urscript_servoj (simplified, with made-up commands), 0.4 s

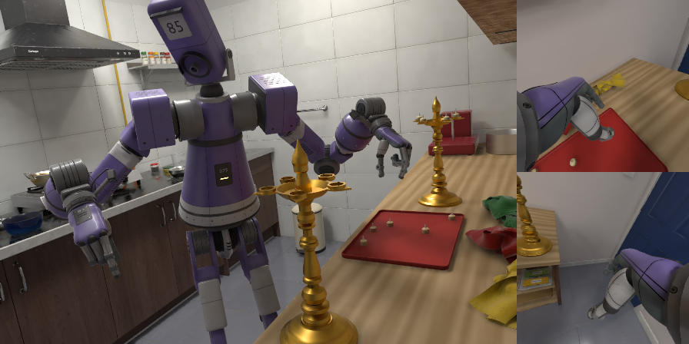R joints 5 45 25 126 61 -82 17, 381 -331 193, 0 26 -97, 100 0 0, 52, tips 15 1 125, 15 93 126, 6 43 74, -10 40 66. L joints -7 38 56 132 64 -91 24, 306 421 239, 13 -30 -95, -93 -38 -1, 29, tips 15 -16 124, 15 -77 126, 6 -44 75, -10 -40 66. Torso joints 503. Base. Camera 1231 -257 505, -94 29 -19, 32 94 -12
right: servoj([0.0890, 0.7939, 0.4423, 2.1954, 1.0598, -1.4244, 0.3049])
right: rq_move(117)
right: set_thumb([0.015, 0.001, 0.125])
right: set_index([0.015, 0.093, 0.126])
right: set_middle([0.006, 0.043, 0.074])
right: set_ring([-0.010, 0.040, 0.066])
left: servoj([-0.1295, 0.6637, 0.9768, 2.2970, 1.1216, -1.5844, 0.4247])
left: rq_move(178)
left: set_thumb([0.015, -0.016, 0.124])
left: set_index([0.015, -0.077, 0.126])
left: set_middle([0.006, -0.044, 0.075])
left: set_ring([-0.010, -0.040, 0.066])
set_torso([0.503])
set_base([0.000, 0.000, 0.0000])

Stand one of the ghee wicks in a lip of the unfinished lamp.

right: servoj([0.0894, 0.7946, 0.4421, 2.1963, 1.0591, -1.4251, 0.3059])
right: set_index([0.015, 0.092, 0.126])
right: set_middle([0.006, 0.044, 0.074])
left: servoj([-0.3242, 0.3347, 1.1359, 2.3833, 0.8499, -1.4934, 0.3804])
left: rq_move(200)
left: set_thumb([0.015, -0.021, 0.124])
left: set_index([0.015, -0.071, 0.126])
set_base([0.000, 0.000, 0.0002])
